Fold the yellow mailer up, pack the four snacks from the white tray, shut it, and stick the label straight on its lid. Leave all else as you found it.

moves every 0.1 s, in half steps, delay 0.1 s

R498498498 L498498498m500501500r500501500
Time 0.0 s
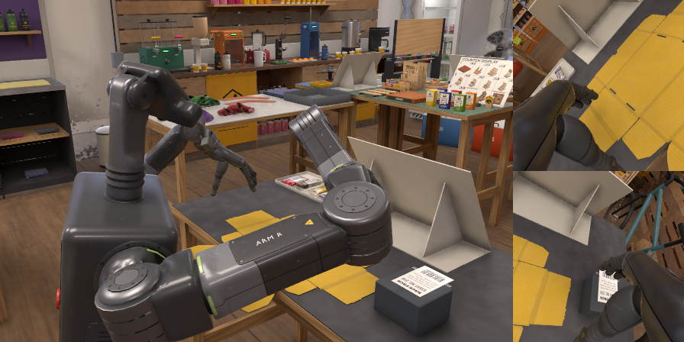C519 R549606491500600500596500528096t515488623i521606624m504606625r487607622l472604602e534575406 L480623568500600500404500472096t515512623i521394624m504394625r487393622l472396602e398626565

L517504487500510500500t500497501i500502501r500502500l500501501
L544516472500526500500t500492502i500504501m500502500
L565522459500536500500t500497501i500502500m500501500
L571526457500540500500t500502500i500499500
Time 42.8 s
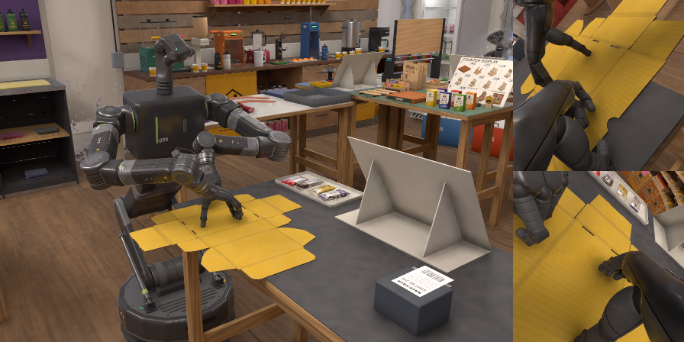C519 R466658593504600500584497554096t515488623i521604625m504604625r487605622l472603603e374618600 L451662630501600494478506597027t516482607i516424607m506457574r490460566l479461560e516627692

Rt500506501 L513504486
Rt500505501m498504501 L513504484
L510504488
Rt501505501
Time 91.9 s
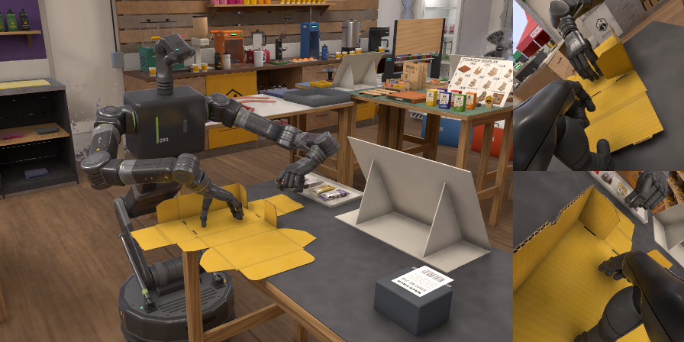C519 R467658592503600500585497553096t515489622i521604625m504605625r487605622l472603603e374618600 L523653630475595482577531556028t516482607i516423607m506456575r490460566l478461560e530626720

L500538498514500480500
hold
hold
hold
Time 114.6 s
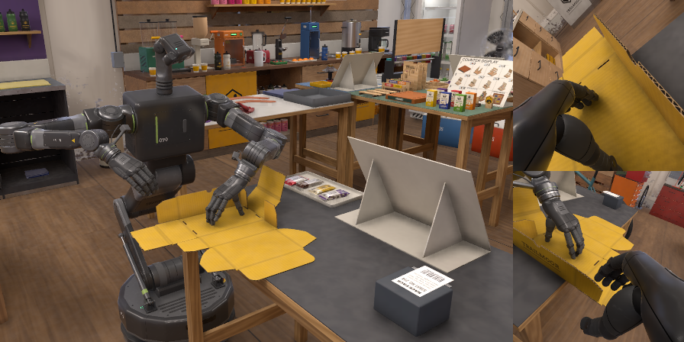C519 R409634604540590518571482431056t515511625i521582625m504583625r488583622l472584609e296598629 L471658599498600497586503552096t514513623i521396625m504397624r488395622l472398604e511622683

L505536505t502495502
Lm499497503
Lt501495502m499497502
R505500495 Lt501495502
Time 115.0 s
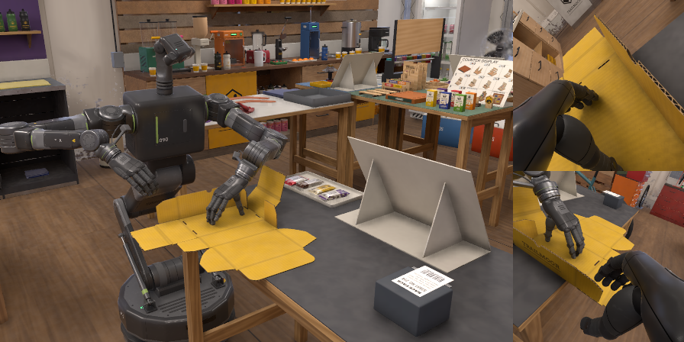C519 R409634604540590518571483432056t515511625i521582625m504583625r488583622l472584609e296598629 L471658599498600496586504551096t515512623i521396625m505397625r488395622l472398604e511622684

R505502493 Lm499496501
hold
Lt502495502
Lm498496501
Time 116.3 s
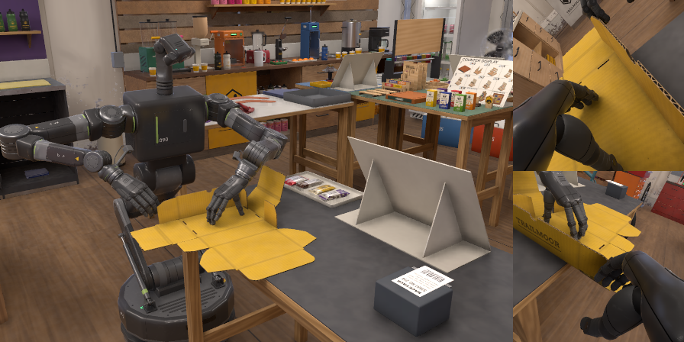C519 R410653603540590518571483432056t515511625i521582625m504582625r488583622l472584609e297601627 L471658599498600497586503551096t515511623i521396625m504396625r488395622l472398604e511622684

R533512453500502500500
R546500452500506502500e540526461
R552500463499512504500e547526458
R561500477497518507500 Le496502497
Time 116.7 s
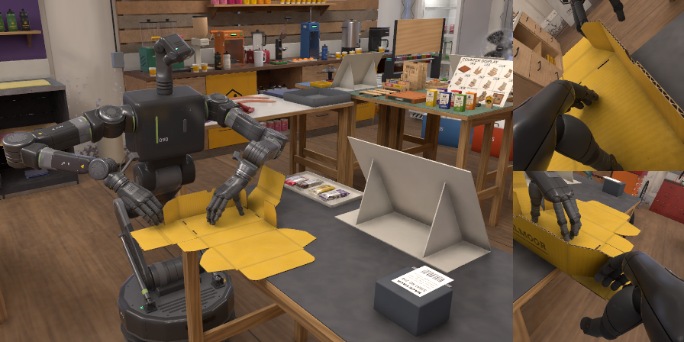C519 R417655595540590517569483430056t515511625i521582625m504582625r488583622l472584609e303607621 L471658599498600497586503551096t515511624i521396625m504396625r488395622l472398604e511622684

R565502488493522515500 Lm498495501
R565498500488524520500
R561496510487526524500i500502500
R557494521487524528500
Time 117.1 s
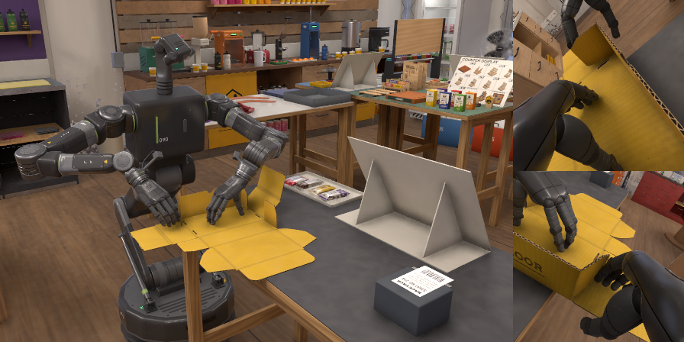C519 R429656593531595507559486421055t515511625i521581625m504582625r488583622l472584609e317614611 L471658599498600497586503551096t515511624i521396625m504396625r488395622l472398604e512621684

R556492529488520532500
R551492540487514534500i501502500
R544494545488508532500t500503500i501497500m500497500r500497500l500497500
R528496534494502521500t500504500i501495500m500495500r500495500l500496500
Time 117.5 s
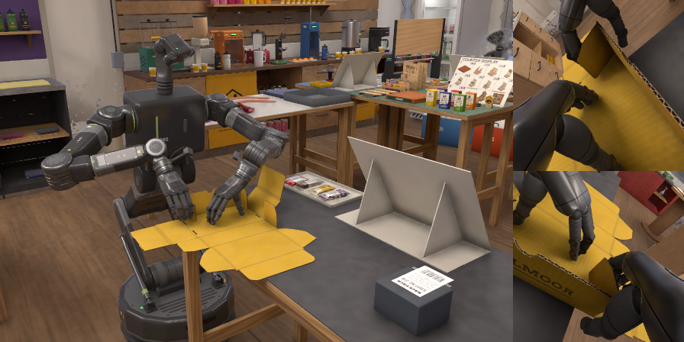C519 R439654599511599495551490414056t515511625i521582625m504582625r488583622l472584609e342620602 L471658599498600497586503551096t515511624i521396625m504396625r488395622l472398604e512621684

R513498519500500510500t500504500i500501500m500495500r500495500l500496500
R503498507503500505500t500504500i500502500m500495500r500495500l500496500
R503500507505500505500t500504500m500495500r500495500l500496500
R505498505506500503500t500504500m500495500r500495500l500496500
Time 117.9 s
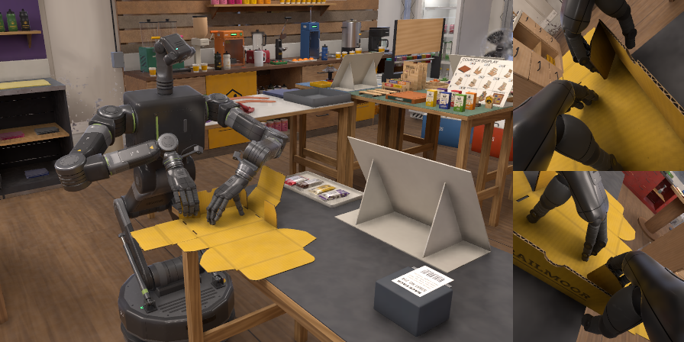C519 R441653603503600494551494414048t515516625i521582625m504576625r488576622l472579609e353620600 L471658599498600497586503551096t515510624i521396625m504395625r488395622l472398604e512621684

R505500505t500505500m500495500r500495500l500496500
R502500502502500500500t500505500m500495500r500495500l500496500
Rt500505500m500495500r500495500l500495500
Rt500505500m499500500r500495500l500495500
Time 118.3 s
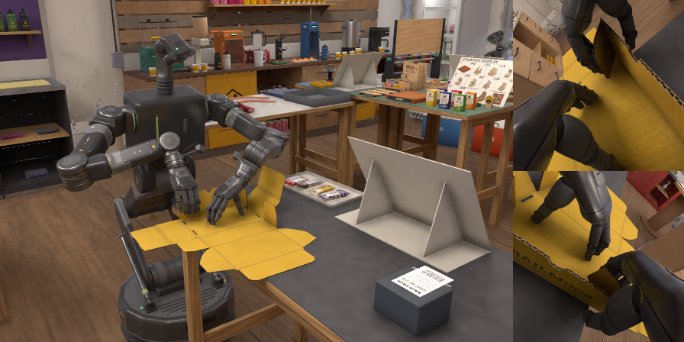C519 R442653605502600496551496414039t515522625i521582625m504570625r488570622l472573609e355620600 L471658599498600497586503551096t515510624i521396625m504395625r488395622l472398604e512621684

Rt500505500m500501500r500495500l500495500
R500500500t500505500r500495500l500495500
Rt500506500r500495500l500495500
Rt500505500r500495500l500495500 Lm498496500
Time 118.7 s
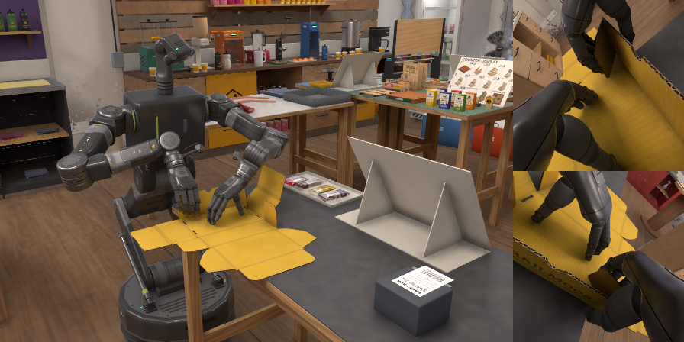C519 R442653605502600497551496414034t515528625i521582625m504571625r488564622l472567609e355620600 L471658599498600497586503551096t515510624i521396625m504395625r488395622l472398604e512621684

R500502498t500505500r500495500l500494500
Rt500505500r500495500l500494500
Rt500505500r500495500l500494500
Rt500502499i500499500m500499500r500505500l500504500
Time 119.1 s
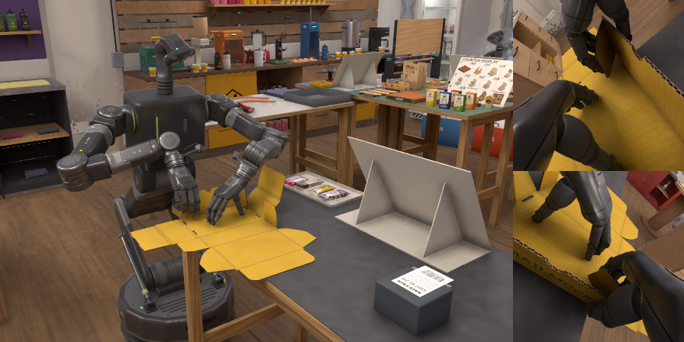C519 R441653605502600497551496414029t515533625i521582625m504571625r487558622l472560609e355620600 L471658599498600497586503551096t515510624i521396625m504395625r488395622l472398604e512621683

R500500500t501517493i500491499m500495498r500513499l501514500
Rt503531486i499483498m500491497e498492498
R500500498t504531485i499483498m500490497
R501498496500500500500t503518492i500491499 Lm497496502
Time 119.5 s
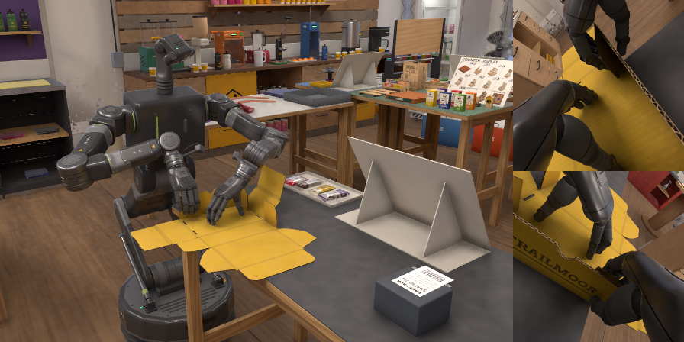C519 R441654606502600497551497414007t515546621i520570624m504566624r487570621l473572610e355619600 L471658599498600497586503551096t515510624i521396625m504395624r488395622l472398604e512621683

Rt504516492i500495499m500493498r500496499 Lm498496502
Rt504519489i500493498m501492497
R503496496500500500500t504521488i500492498r500496499
Rt505525487i500489497m501488496r500497500l500498500 Lm499496501
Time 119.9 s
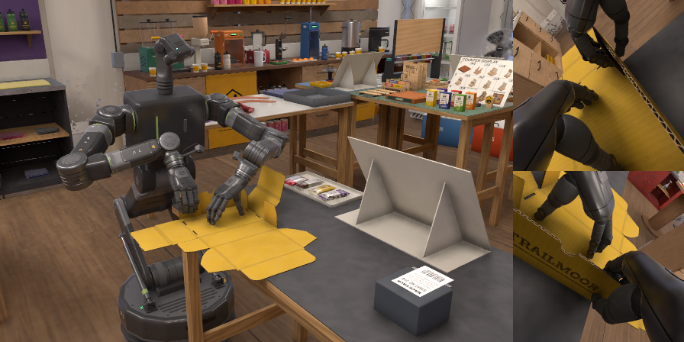C519 R441654606501600497551497414003t515547620i520567624m504564624r487567620l473573609e354619600 L471658599498600497586503551096t515510624i521396625m503395625r488395622l472398604e512621684

Rt505524487m500488496l500496500 Lt502496501
Ri500488496m500487496r500498500l500495500
R503496496t505525486i500487496m500486495r500497500
Rt504524487i499488496m500487495l500498500 Lm499496501
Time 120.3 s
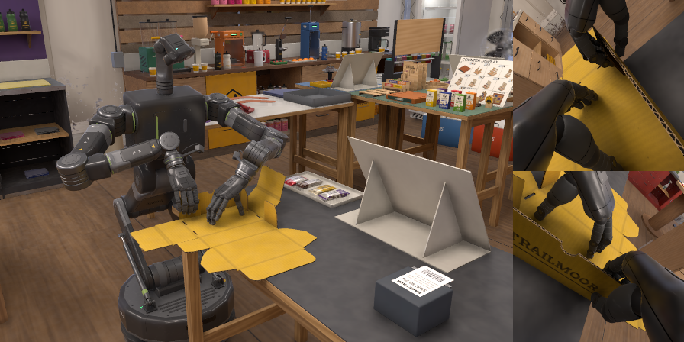C519 R441654606501600497551497414003t515547621i521566624m504564625r487564621l473568609e354619600 L471658599498600497586503551096t515511623i521396625m504395625r488395622l472398604e512621684

R503496494t502512495i500494499m500494498r500499500l499500500
R501494494t500500499i500501500m500501500r500501500l500502500
R501492494t500500499i500502500r500503500l500503500
R501492492t500500499i500502500m500502500r500503500l501503500 Lm500496501
R498490489t500500499i500503500m500503500r500504500l500503500
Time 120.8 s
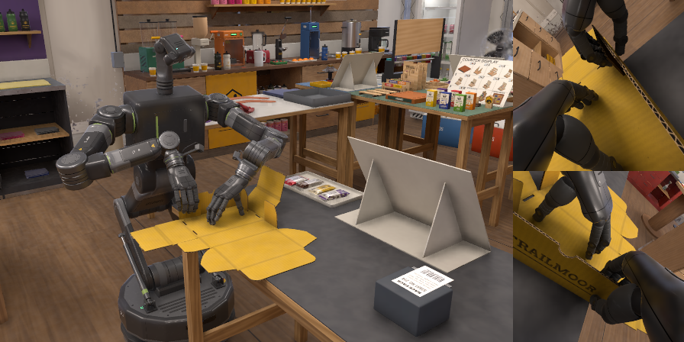C519 R441653605502600497551496414008t515544622i521568624m504565625r487565621l473570609e354618600 L471658599498600497586503551096t515511623i521396625m504395625r488395622l472398604e512621683

R494484487t500499499i500503500m500504500r500504500l500504500
R493478484t500484501i500511501m500509500r500510500l500509500
R491478482t500475501i500516500m500511500r500511501l500510500
R486464477500494500500t500472501i500516500m500507500r500507501l500506500 Lt502495502
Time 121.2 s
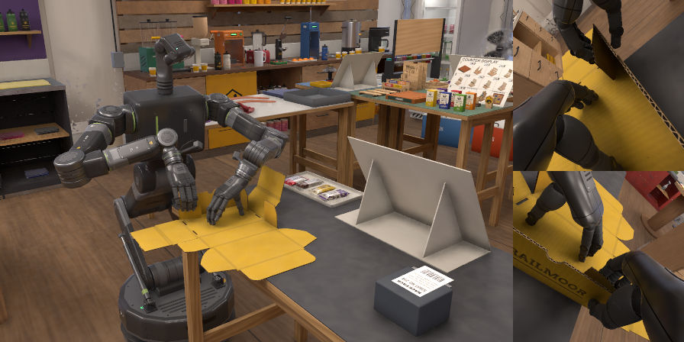C519 R440649603502600497551496414026t515533623i521577625m504572625r487573621l473577610e353617599 L471658599498600497586503551096t515511623i521396625m504395625r488395622l472398604e512621683

R481440472500486500500t500487501i500507500m500502500r500502500l500500499
R478430465500478500500t500498501i500500501r500499500l500498500 Lm499497501
R479440459502470500500t500504501i500497501
R482460458502468500500i500496500
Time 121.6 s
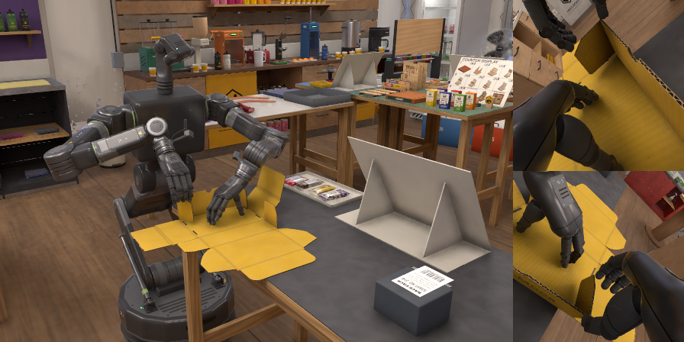C519 R436638597502600497561496421051t515515624i521586625m504576625r487577621l473579609e347611599 L471658599498600497586503551096t515510624i521396625m504395625r488395622l472398604e512621683

R484472456500468500500i500496500
R486480457500466500500i500496500
R486482457500466500500i500496500
R490486468500476500500i500496500 Lt501495501
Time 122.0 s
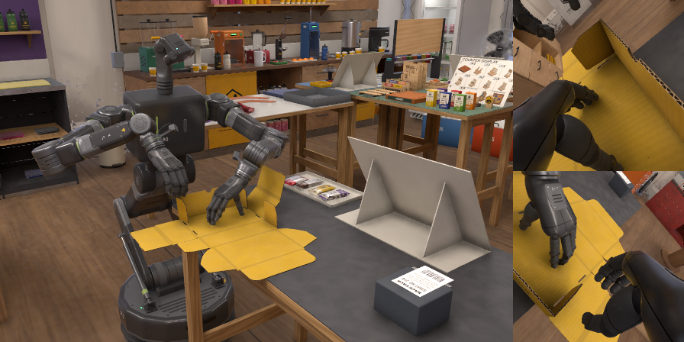C519 R433632588502600498578497437047t515518625i521582625m504576625r487577622l473579610e338608601 L471658599498600497586503551096t515510624i521396625m504395625r488395622l472398604e512621684

Ri500496500
Ri500497500
R500502498500500500500
hold
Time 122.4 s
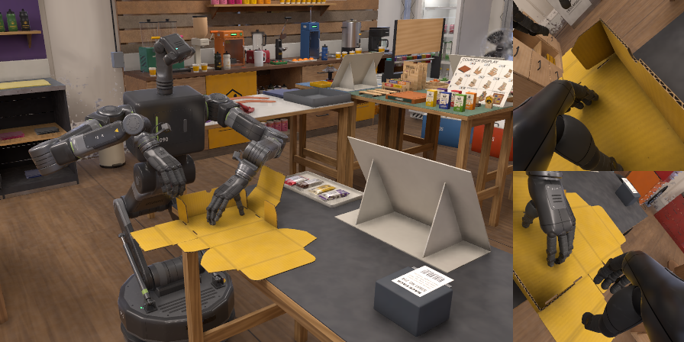C519 R432630586503600498582497444044t515517625i521577625m504576625r487577622l473579610e335607601 L471658599498600497586503552096t515511623i521396625m504395625r488395622l472398604e512621684

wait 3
Lt501494501
R500502500 Lt501495501
hold
Lt501495501
hold
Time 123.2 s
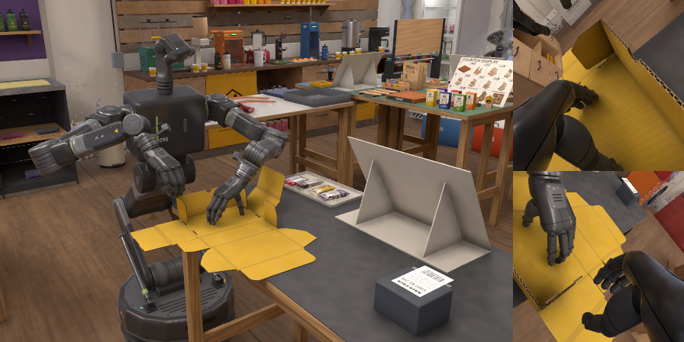C519 R431631586503600498582497444044t515518625i521577625m504576625r487577622l473579610e335607601 L471658599498600497586503552096t515511623i521396625m504395625r488395622l472398604e512621684

hold
hold
Lm499498501
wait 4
Rt500496500i500505501m500494498r500499500 Lm499499502
Rt500487501i498515501m500482487r501484493l501493499
Rt500477500i496521500m501471469r501470476l504472489
Rt500476498i495522497m502477460r502468458l507460468
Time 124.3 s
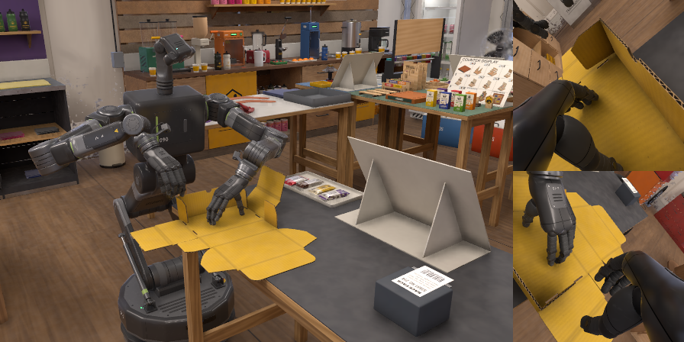C519 R431630586503600498582497444051t515509626i520587627m504563616r488566617l473574609e335607601 L471658599498600497586503551096t515510623i521396625m504395625r488395622l472398604e512621683

Rt500483497m502487469r504481458l505472458
Rr502494473l502490464
Rm500498493r500499491l500499484
Ri500501500m500500495r500500494l501500494 Lm499500502
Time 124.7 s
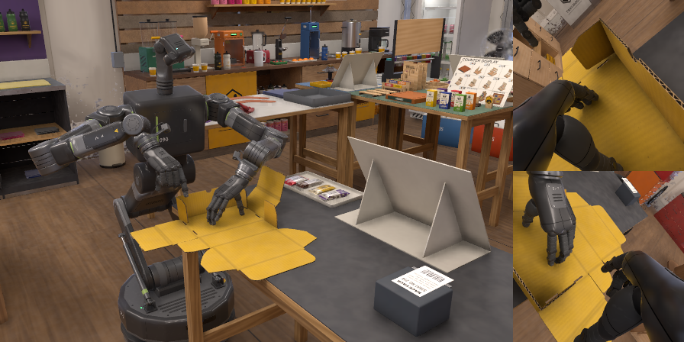C519 R431630586503600498582497444071t515488623i515605624m506544579r491540571l478539564e335607601 L471658599498600497586503551096t515510623i521396625m504395625r488395622l472398604e512621683

Rl501501497
Rr500500498l500500498
R503502494500498500500t500508502i500492502r500500499l500500499 Lt500496501
R505506483501490496500t500514502i500488502 Lm499500501
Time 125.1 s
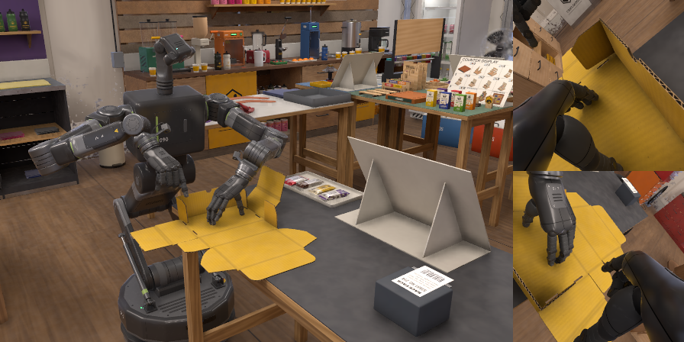C519 R431630586503600498583497444072t515488623i515606624m506544575r491540567l479539560e335607601 L471658599498600497586503551096t515511623i521396625m504395625r488395622l472398604e512621684

R510510471499480494500t500515500i499489501
R511512463499474494500t500512495i500489495e493504503
R513512464499474494500t500509490i500489490
R513512464500474492500t501511484i501488484
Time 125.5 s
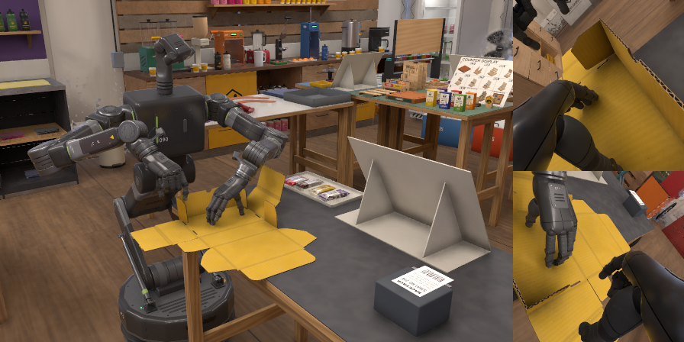C519 R433632580506600498590493456045t515506622i515588623m506544575r491540566l479539560e334608602 L471658599498600497586503551096t515512623i521396625m504396625r488395622l472398604e512621683

R513514464498474491500t501508488i501491487
R511514463497474493500t500505492i500497492
R513514464499476494500t499501499i499500500 Lm500499502
R513512464500476492500t500508498i501494498m500500497r499501498l500501498
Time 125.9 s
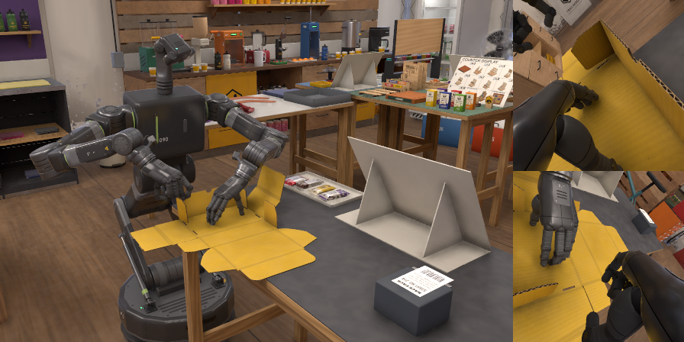C519 R436635573512599498596488474030t516516608i516578608m506544575r491540566l479539560e335610602 L471658599498600497586503551096t515512623i521396625m504396625r488395622l472398604e512621683

R513514464500474492500t500501500i500499499m500500499r499500500l500501500
R513514466497474493500t501504499i501495498m500500499r500500499l500500499
R513514464497474493500t500497499i499502500m500500501r500500501l500500501
R513514464499474494500t500498499m500500501
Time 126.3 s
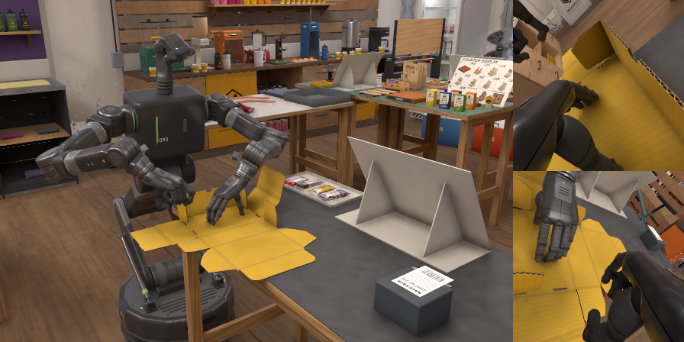C519 R439638566517599500598483492024t516519607i516574607m506544573r490540566l479539559e340613601 L471658598498600497586503552096t515512623i521396625m504396625r488395622l472398604e512621683

R513516464499474494500i500503501
R513520462498476491500 Lm499498502
R514528460498476489500
R516540460499480485500
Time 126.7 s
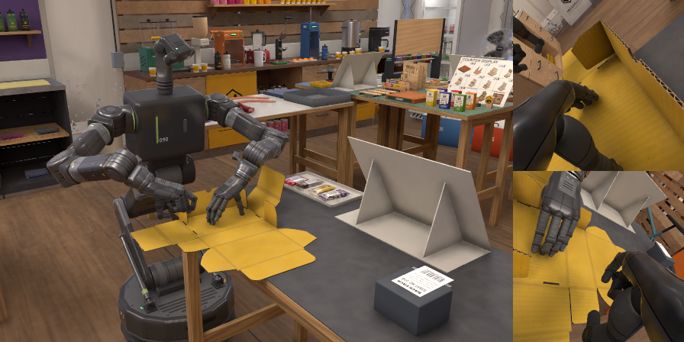C519 R441641558523597503597477510028t516517606i516577608m506544574r490540566l479539560e349616600 L471658598498600497586503552096t515512623i521396625m504396625r488395622l472398604e512621684

R517554463501484484500
R515566466501492482500
R513568472503498482500
R507564483503500484500
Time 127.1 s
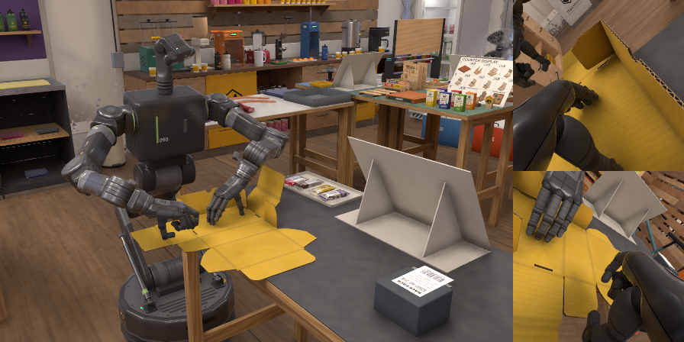C519 R445653551534594507592466518028t516517606i516577608m506544574r490540566l479539560e360621600 L471658598498600497586503552096t515512623i521396625m504396625r488395622l472398604e512621684

R505552493503500486500
R504538499500500490500
R504524501499502494500
R506512503501502496500e496506501
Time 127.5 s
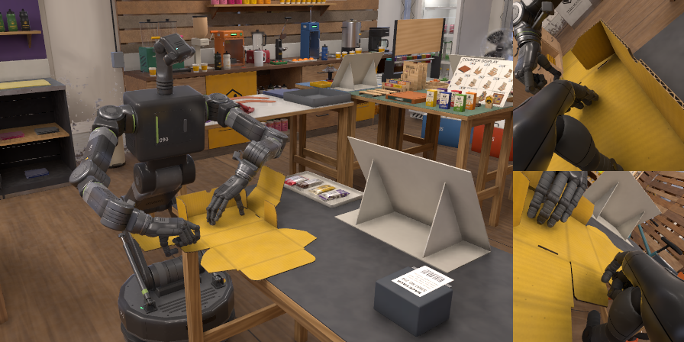C519 R446662550542590508589457518028t516517606i516577608m506544574r490540566l479539560e364627602 L471658598498600497586503551096t515512623i521396625m504396625r488395622l472398604e512621684

R511506506501500496500e498502500
R522502512501500496500
R529498518501500494500
R522480512501500492500 Lm499497502
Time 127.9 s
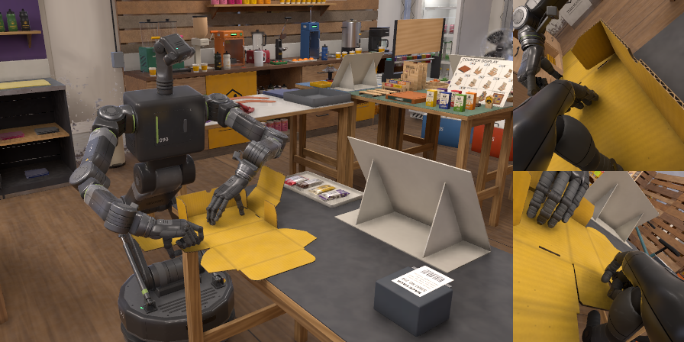C519 R449663552545589509587454517028t516517606i516577608m506544574r490540566l479539560e364628603 L471658598498600497586503551096t515512623i521396625m504396625r488395622l472398604e512621684

R509464506502500490500
R504454503501500492500
R506458503503500494500 Lt499495501m499497501
R511458504
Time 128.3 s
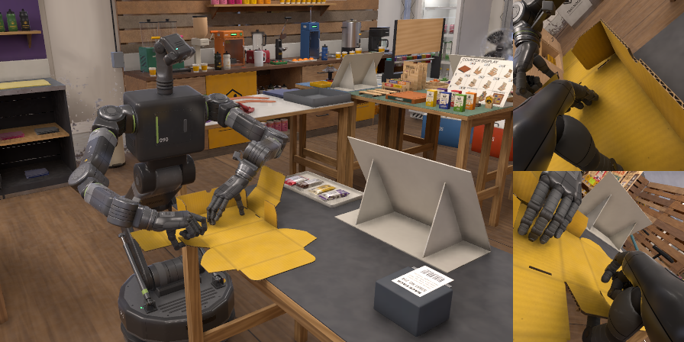C519 R452656554550586509585449517028t516517606i516577608m506544574r490540566l479539560e363629603 L471658599498600497586504551096t515511623i521396625m504396626r488395622l472398604e512621684

R515462509500500500500
R522466512499500506500
R532472516498500512500
R546478525497500518500 Lm499498501
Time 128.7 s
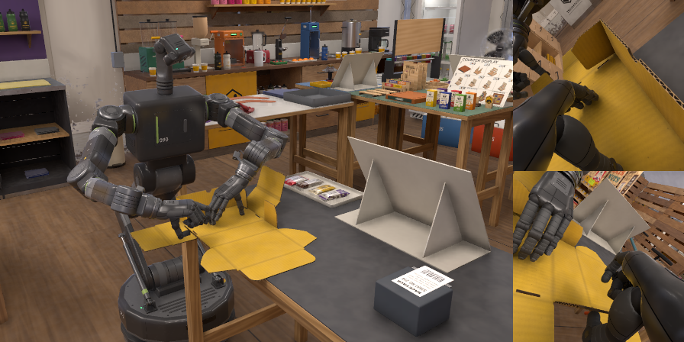C519 R455649556548587509586451517028t516517606i516577608m506544574r490540566l479539560e362626602 L471658599498600497586503552096t515511623i521396625m504395626r488395622l472398604e512621684

R557484533496500522500e530468490
R560494536496500520500
R555504531497500518500 Lm499498501
R550518528497500518500
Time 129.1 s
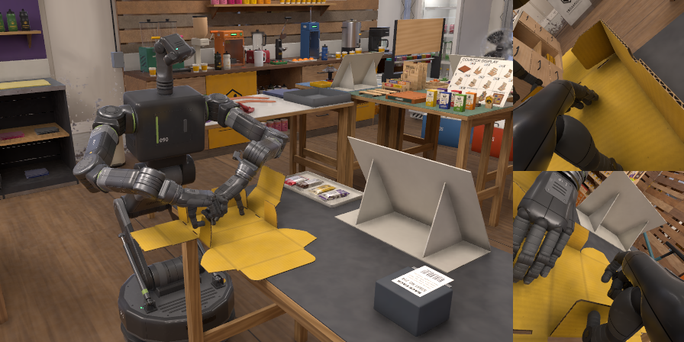C519 R466647562536593507591464518028t516517606i516577608m506544574r490540566l479539560e368621600 L471658599498600497586503552096t515511623i521396625m504395625r488395622l472398604e512621684

R546526525496500520500
R540538524496500522500
R535544519494500521500t501501500
R528554515494500523500 Lm499499501
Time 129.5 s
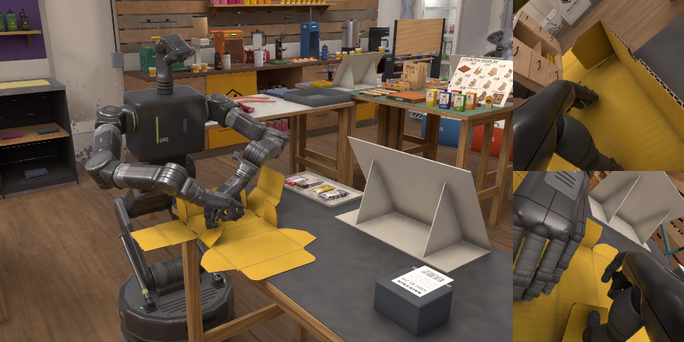C519 R475653568522597504596478519028t516517606i516577608m506544574r490540566l479539560e378618601 L471658599498600497586503552096t515511623i521396625m504395625r488395622l472398604e512621683

R520556510496500522500
R511536504
R504520503t500499500
hold
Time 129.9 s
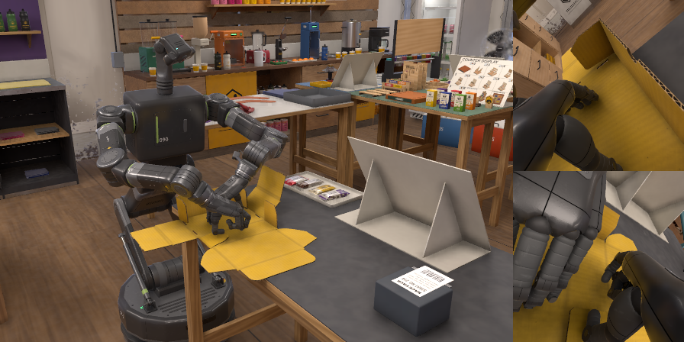C519 R477659569510599502598489519027t516518606i516577608m506544574r490540566l479539560e386617603 L471658599499600497586503552096t514511623i521396625m503395625r488395622l472398604e512621683

hold
R502520498502500500500 Lt501495501m500499502
Rt501498501
Lm501499502
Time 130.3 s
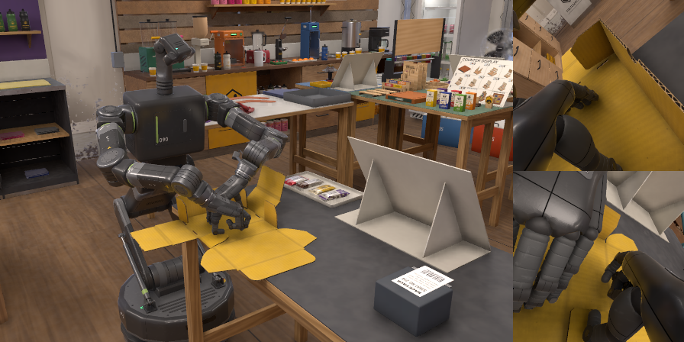C519 R477659569510600501598490519027t516518606i516577608m506544574r490540566l479539560e386617603 L471658599499600497586503552096t514511623i521396625m503395625r488395622l472398604e512621683

R500512500
R489482492503500494500 Lm501500502
R473444483504500489500t501498501e458484484
R455416471503500482500e443476479
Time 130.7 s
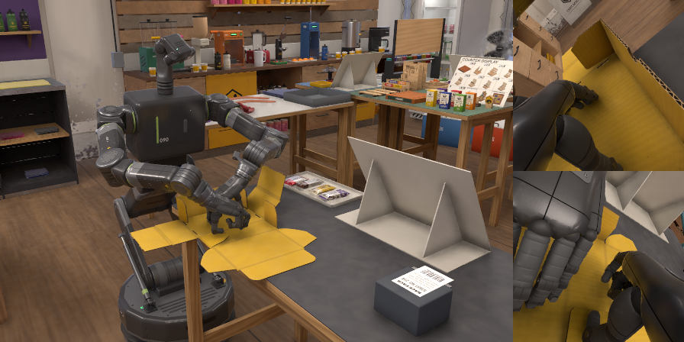C519 R477657569511599502597489519028t516517607i516577608m506544574r490540566l479539560e385617602 L471658599498600497586503552096t515510623i521396625m505394625r488395622l472398604e512621683

R442416464503500484500t500500499
R433430459502500490500 Lm499501502
R431444456t500501500
R455468471
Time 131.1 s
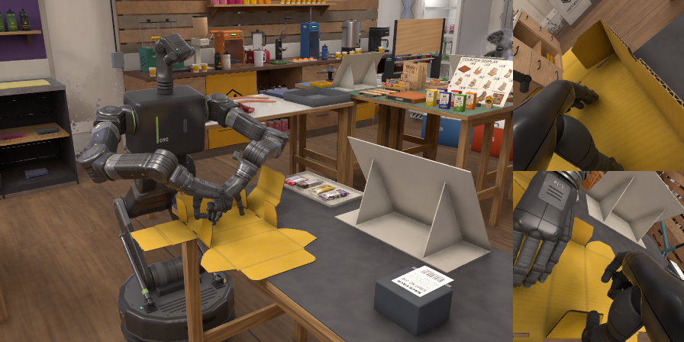C519 R465641562520598503596480519028t517517607i516577608m506544574r490540566l479539560e374612599 L471658599498600497586503552096t515510623i521396625m504395625r488395622l472398604e512621683

R482488488 Lm499501502
hold
Lm499502502
hold
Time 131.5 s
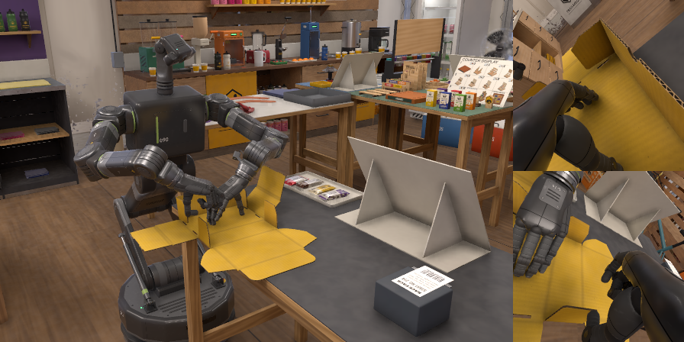C519 R461638559520598503596480519028t516517607i516577608m506544574r490540566l479539560e371611598 L471658599498600497586503552096t515510623i521396625m504395625r488395622l472398604e512621683

hold
R460506498500506498500
R420512501500512498500
R396516501500516498500e379520505
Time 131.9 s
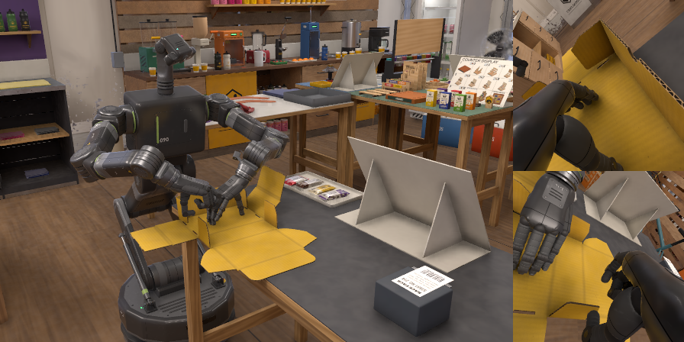C519 R456639559521598503596479516028t516517607i516577608m506544574r490540566l479539560e368612598 L471658599498600497586503551096t516510623i521396625m504395625r488395622l472398604e512621683

R398514503503516496500e381512514
R400514503503516496500
R402516502500516498500 Lm499502501
R402516502500516498500
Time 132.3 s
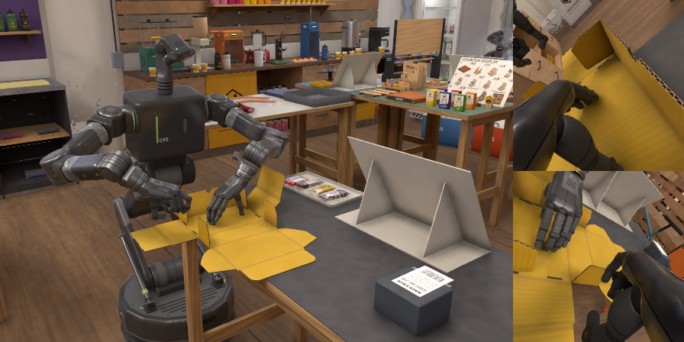C519 R435642560523597500597477505028t516517607i516577608m506544574r490540566l479539560e343615600 L471658599498600497586503551096t515511623i521396625m504395625r488395622l472398604e512621684

R404520500503516496500
R421528497501512494500 Lt499495501
R444540495501508492500 Lm499502502
R461558491500504488500
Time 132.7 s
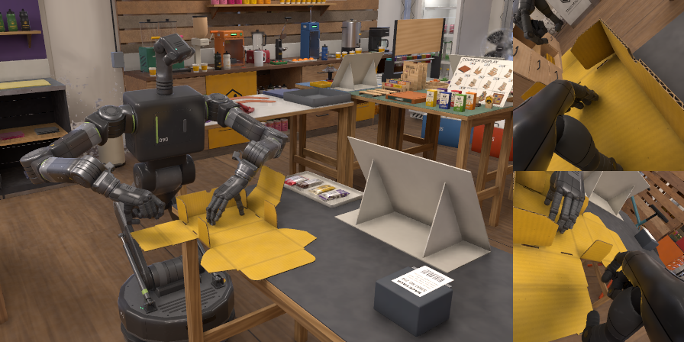C519 R417646560527596498596473495028t516517607i516577608m506544574r490540566l479539560e324616608 L471658599499600497586503551096t515511623i521396625m504395624r488395622l472398604e512621683

R474570489499502484500
R485568491499500484500 Lt500495501m500502503
R496558497501500486500e496524511
R504540501500500490500
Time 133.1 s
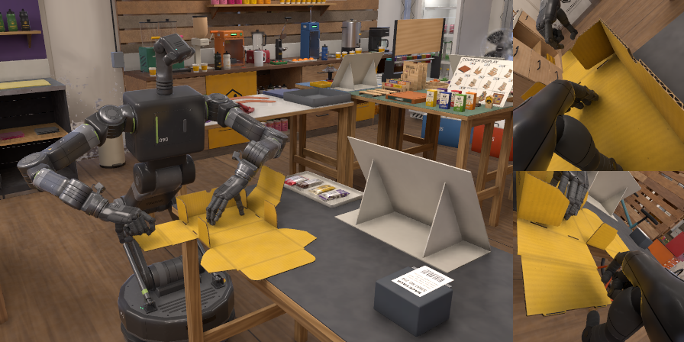C519 R412659558537593497593463494028t516517607i516577608m506544574r490540566l479539560e319621613 L471658599498600497586503552096t515511623i521396625m504396625r488395622l472398604e512621683

R508524501499500494500
R511514504499500496500
R515508507501500496500
R526502515501500494500
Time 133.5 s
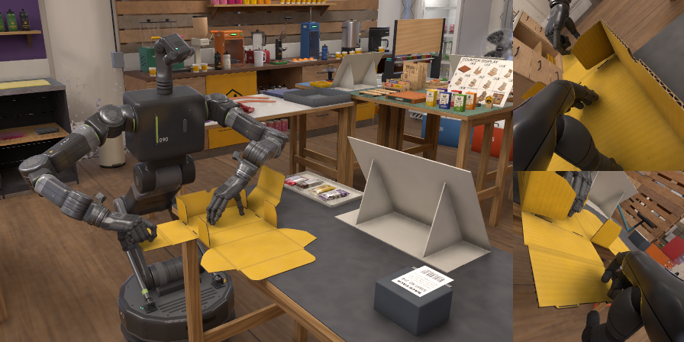C519 R413664559541591497591458494028t516517607i516577608m506544574r490540566l479539560e319624614 L471658599498600497586503552096t515511623i521396625m504396625r488395622l472398604e512621684

R535494519500500492500
R528466515
R515438507
R511422504500500498500
